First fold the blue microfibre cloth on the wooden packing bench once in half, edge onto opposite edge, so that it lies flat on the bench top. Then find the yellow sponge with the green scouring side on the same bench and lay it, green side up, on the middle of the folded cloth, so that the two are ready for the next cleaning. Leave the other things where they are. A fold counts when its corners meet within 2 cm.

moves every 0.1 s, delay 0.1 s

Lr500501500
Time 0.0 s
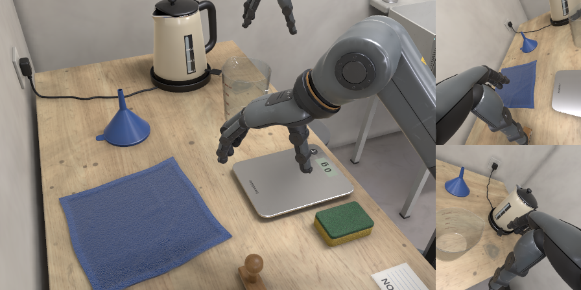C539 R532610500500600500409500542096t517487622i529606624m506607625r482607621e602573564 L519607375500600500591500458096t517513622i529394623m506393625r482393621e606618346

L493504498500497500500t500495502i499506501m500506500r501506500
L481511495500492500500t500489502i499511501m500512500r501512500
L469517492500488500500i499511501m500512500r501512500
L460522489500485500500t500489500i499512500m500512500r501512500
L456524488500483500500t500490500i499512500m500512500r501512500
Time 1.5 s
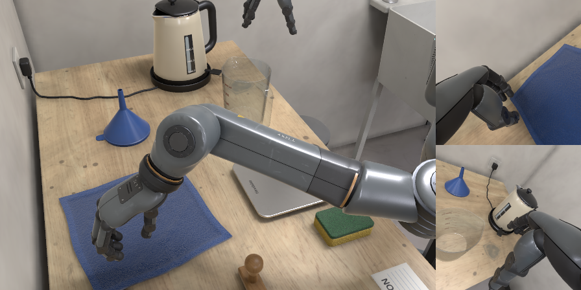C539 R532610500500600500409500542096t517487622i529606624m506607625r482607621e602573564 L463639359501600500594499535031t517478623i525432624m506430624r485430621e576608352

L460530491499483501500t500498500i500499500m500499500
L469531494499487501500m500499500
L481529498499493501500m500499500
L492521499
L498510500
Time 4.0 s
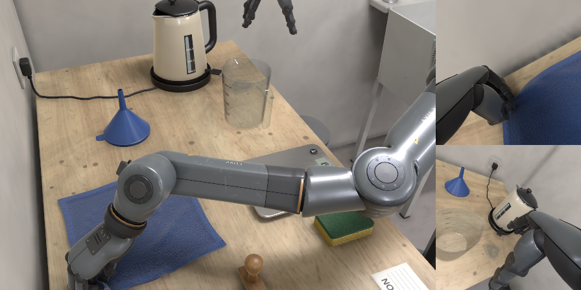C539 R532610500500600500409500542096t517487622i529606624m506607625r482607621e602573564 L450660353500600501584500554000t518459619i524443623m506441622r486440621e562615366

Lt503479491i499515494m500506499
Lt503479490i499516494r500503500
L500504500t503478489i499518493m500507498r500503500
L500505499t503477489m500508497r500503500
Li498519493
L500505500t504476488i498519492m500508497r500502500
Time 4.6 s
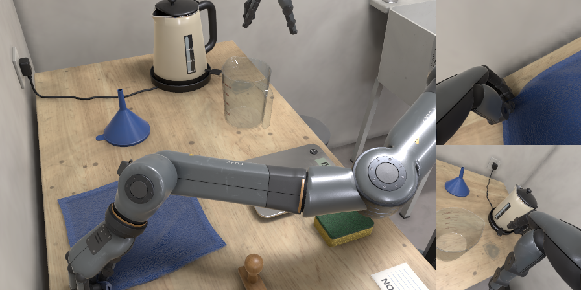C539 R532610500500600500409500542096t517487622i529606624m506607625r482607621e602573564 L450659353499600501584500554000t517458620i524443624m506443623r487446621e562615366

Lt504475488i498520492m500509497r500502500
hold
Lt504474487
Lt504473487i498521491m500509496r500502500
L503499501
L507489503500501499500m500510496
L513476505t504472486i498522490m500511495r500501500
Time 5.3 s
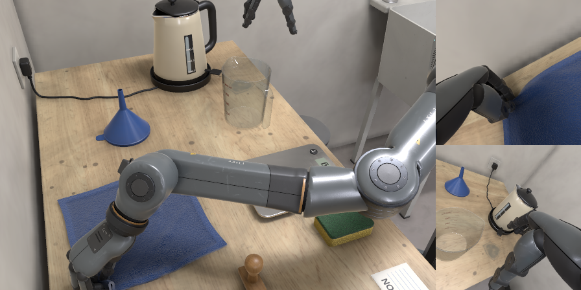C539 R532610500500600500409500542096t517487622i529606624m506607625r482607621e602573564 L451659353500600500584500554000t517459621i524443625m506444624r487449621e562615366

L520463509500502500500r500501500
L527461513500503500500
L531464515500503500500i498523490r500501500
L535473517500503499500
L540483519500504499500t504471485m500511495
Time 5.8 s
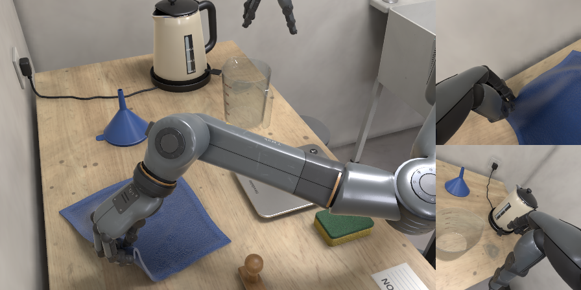C539 R532610500500600500409500542096t517487622i529606624m506607625r482607621e602573564 L464641360499600500586501550000t517459622i524444625m506444624r487451621e572611356

L543493520500503499500i498523489r500501500
L544501521500503499500m500511495e532506487
L540507519
L535510517500502499500
L523509512m500511494
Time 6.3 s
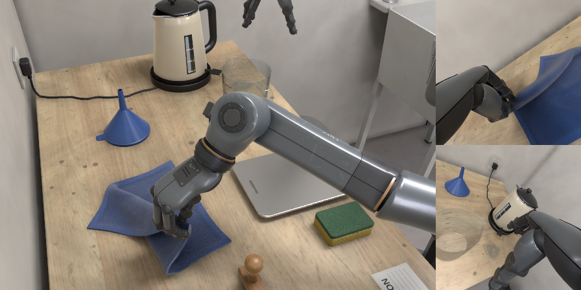C539 R532610500500600500409500542096t517487622i529606624m506607625r482607621e602573564 L485641371500600500589500546000t517459622i524444625m506445625r487451621e589613348

L510504505
L502501501
hold
hold
hold
L506512503
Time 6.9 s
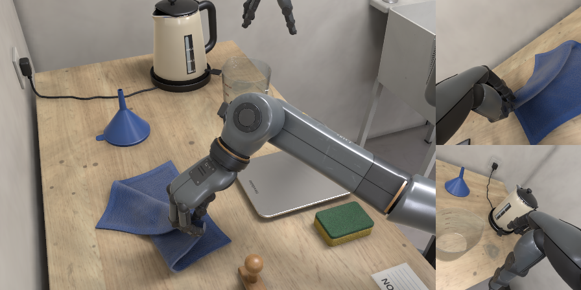C539 R532610500500600500409500542096t517487622i529606624m506607625r482607621e602573564 L490643373501600500589499545000t517459622i524444625m506445625r487452621e593616347

L511524506500499500500
L511529506500498500500
L508527504
L504517502
hold
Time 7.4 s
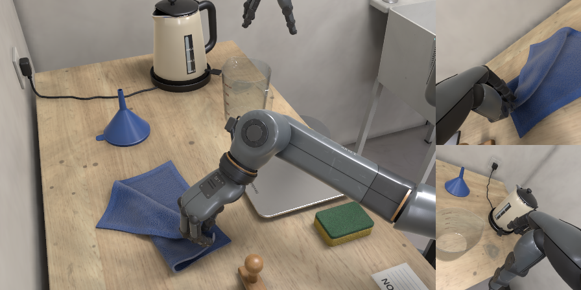C539 R532610500500600500409500542096t517487622i529606624m506607625r482607621e602573564 L494653375501600500589499546000t517459622i524444625m506445625r487452621e598620348

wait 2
Lt504473487i498521491m500510495r500499500
Lt502488495i499509496m500502498r499493500
Lt500505501i500497499m500494500r499490500
Lt500511502i501492499m500491500r499488500
Lt500513502i501492499m500492500r499490500
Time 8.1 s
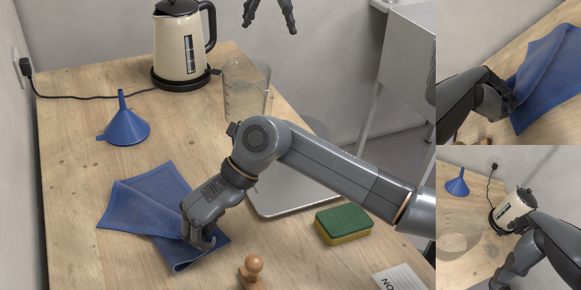C539 R532610500500600500409500542096t517487622i529606624m506607625r482607621e602573564 L494655375501600500589499546000t517459622i524442625m506442625r487446621e598620348

Lm500496500
Lt500503500i500498500
hold
L502493501500499501500t500505500i500496500m500495500r499494500
L505481502i500495500e499493497
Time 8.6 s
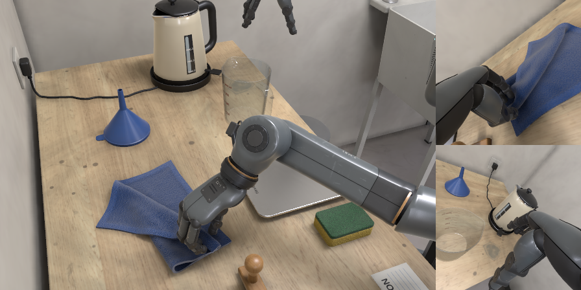C539 R532610500500600500409500542096t517487622i529606624m506607625r482607621e602573564 L494655375501600500589499546019t517471623i525435624m506435625r486436621e598620348

L497474505500499500500
L481476508500498500500
L466485511500498500500t500501500m500499500
L456495511500498499500
L452500511500498500500
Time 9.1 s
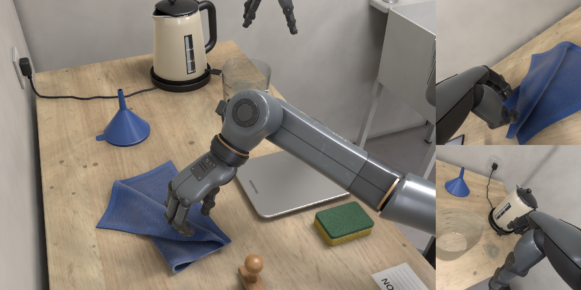C539 R532610500500600500409500542096t517487622i529606624m506607625r482607621e602573564 L487645378500600500587500549029t517476624i526430624m506430625r485430621e589616349

L452501511500498501500
L453501511500498501500
L452501511
L453505511500499501500
L454509511500498501500
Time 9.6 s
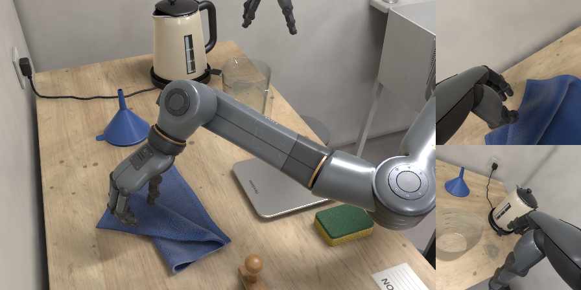C539 R532610500500600500409500542096t517487622i529606624m506607625r482607621e602573564 L462645383501600500585500552030t517476624i526430624m506430625r485430621e566614362

L463515510
L477520507500499501500
L490519503
L497511501
hold
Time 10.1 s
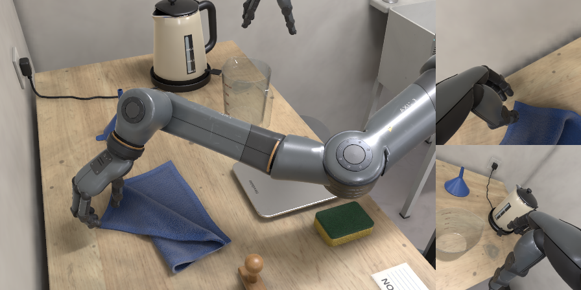C539 R531610500500600500409500542096t517487622i529606624m506607625r482607621e602573564 L445652386500600500584500555030t517476624i526430624m506430625r485430621e554615376

hold
hold
hold
L500501500
L501508500
L502516501
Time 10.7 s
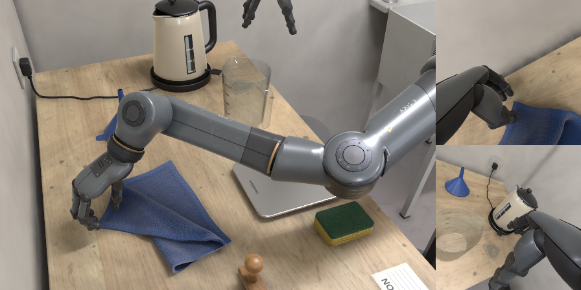C539 R532610500500600500409500542096t517487622i529606624m506607625r482607621e602573564 L445653386500600500584501555030t517476624i526430624m506430625r485430621e554615376

L502518501501500499500
L501515500
L500510499500500500500
L501508500
hold
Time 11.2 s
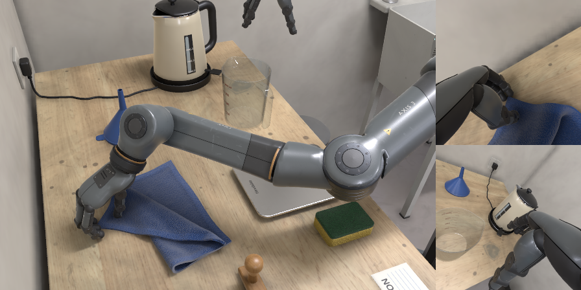C539 R532610500500600500409500542096t517487622i529606624m506607625r482607621e602573564 L446659387500600500584500555030t517476623i526430624m506430625r485430621e555617377

L500506499t500498500i500502500m500503500r500503500
Lt500497500i500504500m500505500r500505500
L500505499m500505500r500505500
Lt500496500i500504500m500505500r500505500
L500504499t500496500i500504500
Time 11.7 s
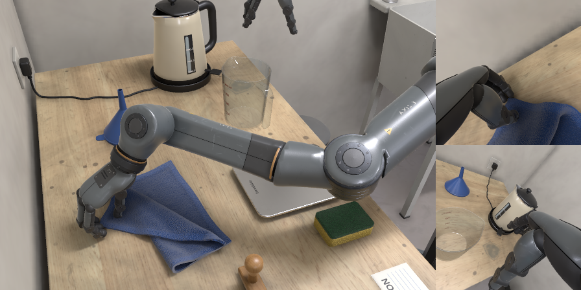C539 R532610500500600500409500542096t517487622i529606624m506607625r482607621e602573564 L446659387500600501584499555025t516475623i525433624m506434625r486434621e555617377

Lt500496500
L499504499t500495500
Lt501493498i500503499m500503499r500504500
Lt502482495i499509497m500506498r501506500
L500503499t503476492i499513496m500508497
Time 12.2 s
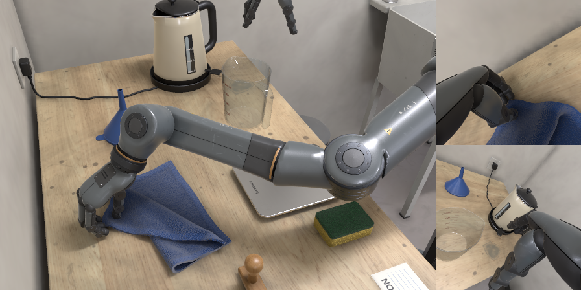C539 R532610500500600500409500542096t517487622i529606624m506607625r482607621e602573564 L446659387500600500584500555017t516471623i525438624m506438625r486438621e554617377

Lt503479492i499511496m500507497
L500502500t503478490i499513495m500508497r500502500
L500502500t503477489i499514494m500509497r500502500
Lt504477489i499515494m500510497r500502500
L500503500t504476488i499516493r500502500
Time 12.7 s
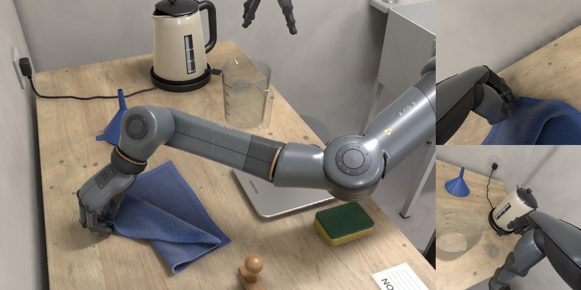C539 R532610500500600500409500542096t517487622i529606624m506607625r482607621e602573564 L446660387500600500584500555000t517459620i524443623m506442623r487444621e555617377

Li499517493m500511496r500502500
Lt504475487m500511495r500503500
Li499516493m500511495
Li499516493
Lm500511495
Lt504475487i499517493
L501502500
L505494502500497500500t504474487m500512495r500501500
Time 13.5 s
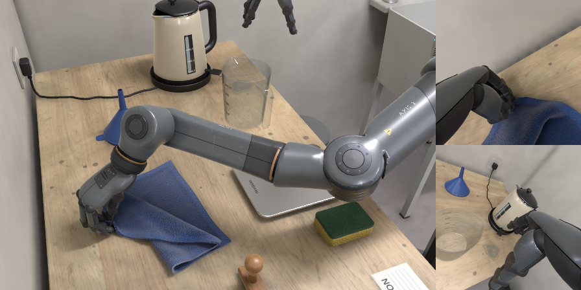C539 R532610500500600500409500542096t517487622i529606624m506607625r482607621e602573564 L446660387500600500584500555000t517459621i524445623m506443624r487448621e555617377

L510484506500493500500
L516473511500489500500t505473487i499517492
L521466515500486499500m500512495r500501500
L524465520500484499500i499518492
L525469525500483499500t505473486m500513494r500501500
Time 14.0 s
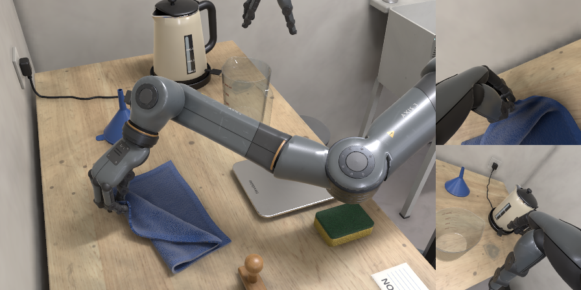C539 R532610500500600500409500542096t517487622i529606624m506607625r482607621e602573564 L452650391500600500575500566000t516458621i524445624m506443625r487449621e555617376

L525478531500483499500r500501500
L526487535500482499500t505472486m500513494
L526498538500483499500r500501500e493508522
L523507539500483499500i499518492m500514494e492500516
L518518538499483499500t506472485e487482506
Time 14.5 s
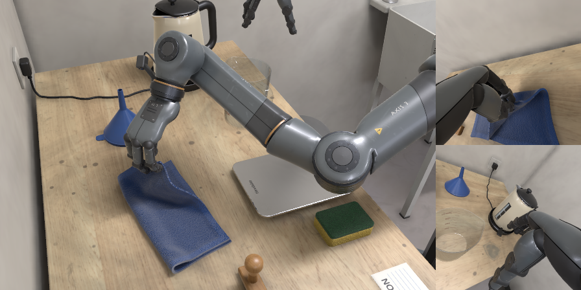C539 R532610500500600500409500542096t517487622i529606624m506607625r482607621e602573564 L467641410500600501548500588000t516458621i524447624m506443625r487451621e553620384

L514526533499484499500t506471485r500501500e485474502
L509529522500486499500i499518491m500515493e489484506
L505526514501488499500e494498512
L502516507
L501505502500498500500i499518491
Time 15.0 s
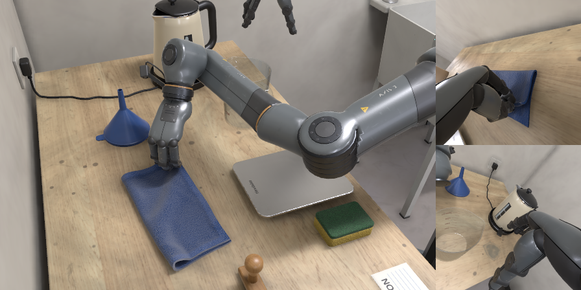C539 R531610500500600500409500542096t517487622i529606624m506607625r482607621e602573564 L472654422500600500524500597000t515458622i524448624m506444626r487452621e547613388

L500500500
hold
hold
Lt505479491i499511495m500510495r500497500
Lt503497498i500498499m500500497r499493499
Lt502510502i501489501m500493499r498482502
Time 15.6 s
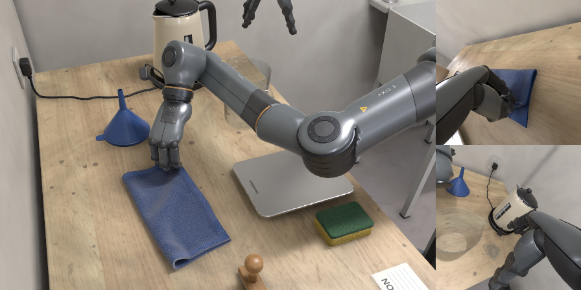C539 R532610500500600500409500542096t517487622i529606624m506607625r482607621e602573564 L472655422500600500523500597000t515458622i524448624m506443626r487450621e547614389

Lt502513502i501488501m500493498r499487500
Lt501514502i501490501m500493499
Lt500506501i500497500m500497500
Lt500501500r500499500
L500498501t500502500i500498500m500498501r500496500
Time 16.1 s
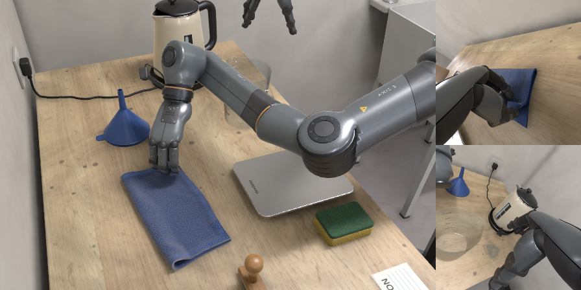C539 R532610500500600500409500542096t517487622i529606624m506607625r482607621e602573564 L472655422500600500523500597020t517472624i525435625m506435624r486436621e547614389

L501490503t500508500i501492500m500492500r499491500e495485496
L502481506t499513500i501487500m500487500r499489500e492473493
L502475506t500516500i502484500m500484500r499488500e491468494
L502475506t500518500i502483500m500483500r499486500e492471497
L501483504t500518500i502483500m500483500r498483501e495481499
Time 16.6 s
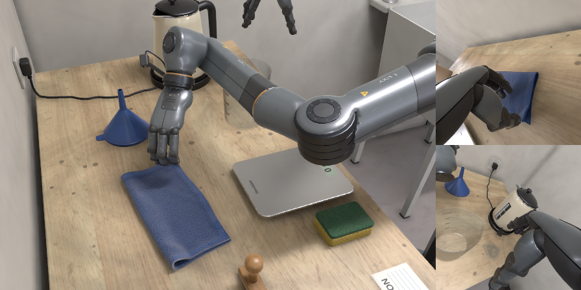C539 R532610500500600500409500542096t517487622i529606624m506607625r482607621e602573564 L472647425500600500523500597050t517486624i527419625m506419625r485422621e544605387

Lr499485500e499493499
hold
hold
hold
R501498500 L500498500
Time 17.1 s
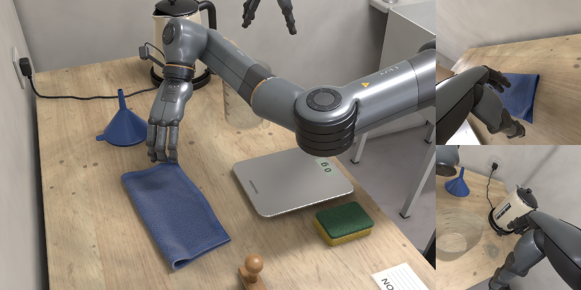C539 R532610500500600500409500542096t517487622i529606624m506607625r482607621e602573564 L473644425500600500523500597080t517501624i528406625m506405625r483405621e543600387

R501494500e500495500 L500494500e500494500
R500489500e500489500 L500489500e500488500
R500484500e500483500 L500484500e500483499
R501480500e500481500 L501480500e500482500
R500475500e500478500 L501474500e500479500
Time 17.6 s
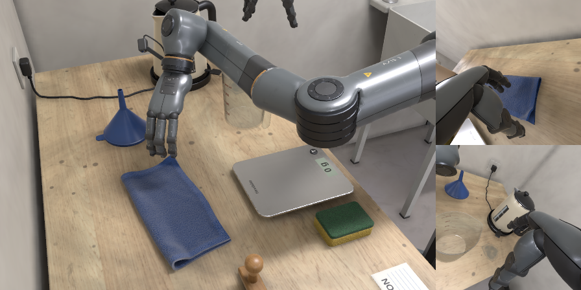C539 R532604500500600500409500542096t517487622i529606624m506607625r482607621e602568564 L472639425500600500523500597080t517501624i528405625m506405625r483405621e543596387

R500474500e500476500 L501474500e500477500
R500476500e500477500 L500476500e500477500
R500478500e500478500 L500478500e500478500
R500479500e500479500 L500479500e500479500
R500479500e500478500 L500479500e500479500
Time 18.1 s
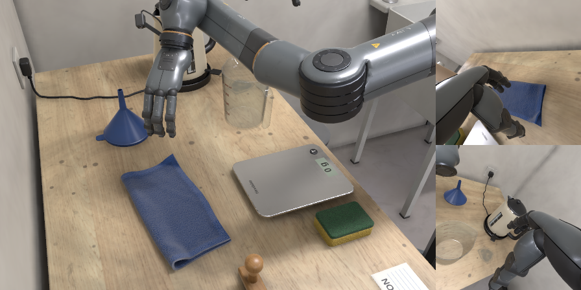C539 R532591500500600500409500542096t517487622i529606624m506607625r482607621e602556564 L473626425500600500523500597080t517501624i528405625m506405625r483405621e543584387

R501478500e500478500 L500478500e500478500
R501478500e500478500 L500478500e500478500
R500478500e500478500 L500478500e500478499
R500481500e500481500 L500481500e500481499
R500484500e500484500 L501484500e501485500
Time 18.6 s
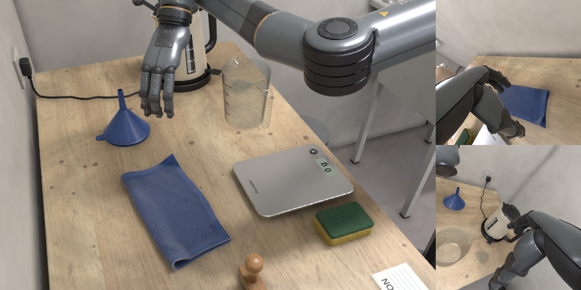C539 R532580500500600500409500542096t517487622i529606623m506607625r482607621e602544564 L472614425500600500523500597080t517501624i528405625m506405625r483405621e543572387

R500481500e500481500 L501481500e501482500
R500477500e500478500 L500477500e500478500
R501478500e500478500 L500477500e500478500
R501479500e500479500 L501479500e500479500
R500479500e500479500 L500479500e500479500
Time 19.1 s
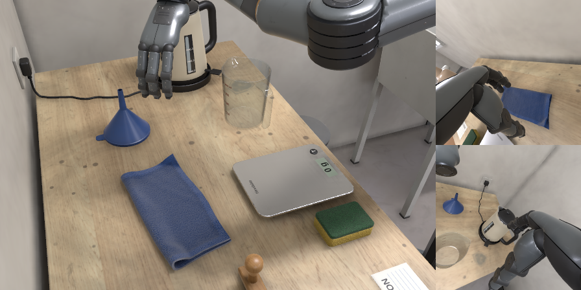C539 R532569500500600500409500542096t517487622i529606624m506607625r482607621e602534564 L473603425500600500523500597080t517501624i528405625m506405625r483405621e543561387

R500480500e500480500 L500480500e500480500
R500480500e500480500 L500480500e500480500
R500482500e500480501 L500482500e500481500
R500487500e500483501 L500487500e501483500
R501493500 L501493500e501489499
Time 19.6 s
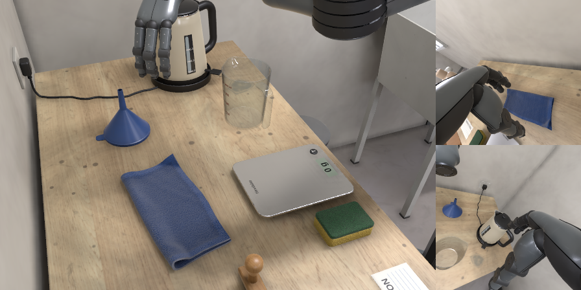C539 R532558500500600500409500542096t517487622i529606623m506607625r482607621e602523564 L473593425500600500523500597080t517501624i528405625m506405625r483405621e543550387

Le501497499
hold
hold
hold
hold
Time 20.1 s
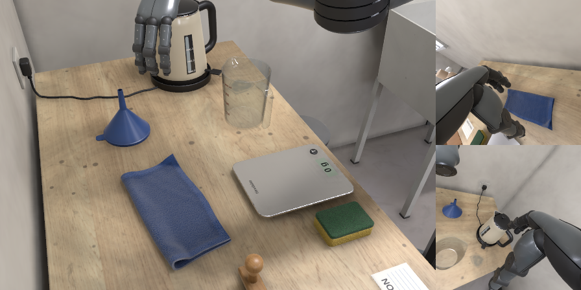C539 R532558500500600500409500542096t517487622i529606623m506607625r482607621e602520564 L473592425500600500523500597080t517501624i528405625m506405625r483405621e543548387

L498514498499504501500e500496497
L496531496497508501500e502498495
L495543493496510502500e504507495
L495549492496511502500e504513497
L494551493496511502500
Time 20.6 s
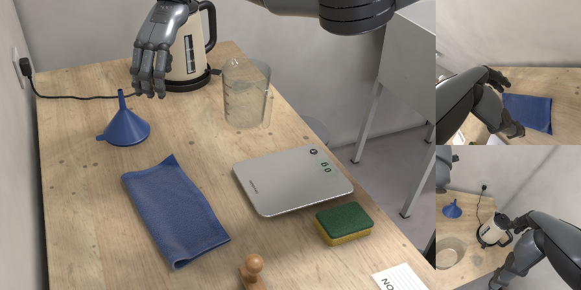C539 R532558500500600500409500542096t517487622i529606623m506607625r482607621e602520564 L471606423498600496534505594080t517501624i528405625m506405625r483405621e544548385

R500499500 L494551493496511503500
L495551493496511503500
L496551493496511503500
L496550494496510502500
L497548495497508502500
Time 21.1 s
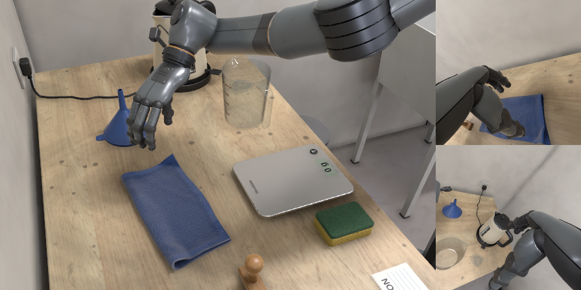C539 R532557500500600500409500542096t517487622i529606623m506607625r482607621e602520564 L468633419493599489552513584080t517501624i528405625m506405625r483405621e546558386

L499540498
L500530499
L500516500
L501505500
hold
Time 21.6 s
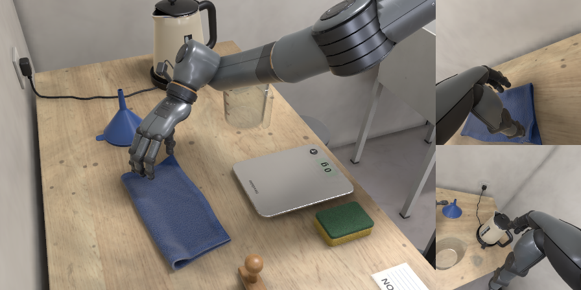C539 R532557500500600500409500542096t517487622i529606623m506607625r482607621e602520564 L467649418491599487556516581080t517501624i528405625m506405625r483405621e548567392

hold
hold
L500500500
L500503501
L501507502
L502509503
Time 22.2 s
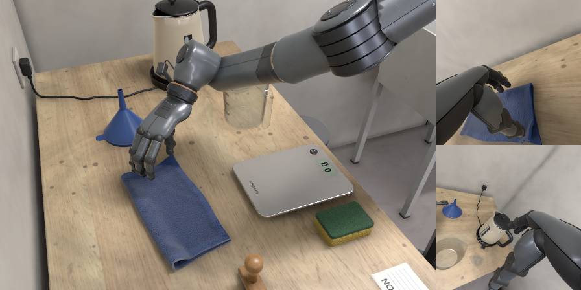C539 R532557500500600500409500542096t517487622i529606623m506607625r482607621e602520564 L467649418491599487556516581080t517501624i528405625m506405625r483405621e549567392

L502510503
L501510502
L501510503
L501508503
L501505501
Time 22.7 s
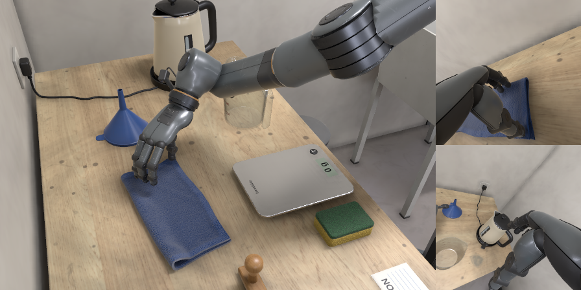C539 R532557500500600500409500542096t517487622i529606623m506607625r482607621e602520564 L468655419491599487556516581080t517501624i528405625m506405625r483405621e549570395

hold
L500501500
L500501500
hold
hold
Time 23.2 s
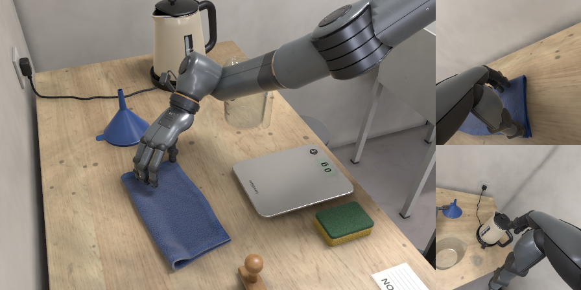C539 R532557500500600500409500542096t517487622i529606623m506607625r482607621e602520564 L468656419491599487556516581080t517501624i528405625m506405625r483405621e549571396

L500501500
L500500500
L500489499500497500500
L502476498501493500500
L510468496502489500500
L522467491502486499500
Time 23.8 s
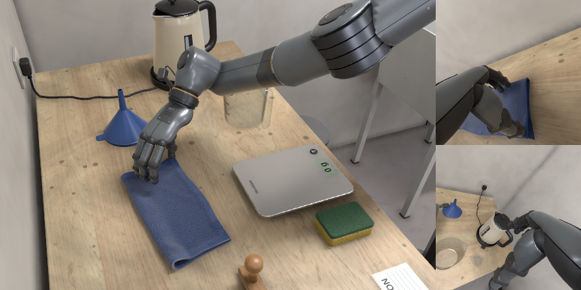C539 R532557500500600500409500542096t517487622i529606623m506607625r482607621e602520564 L468652419492599487552515584080t517501624i528405625m506405625r483405621e549569395

L534478485502486499500e507489469
L544491481502487499500e512493467
L548499480502487499500e516496468
L549500479502487499500e517497469
L548501480502487499500e518496471
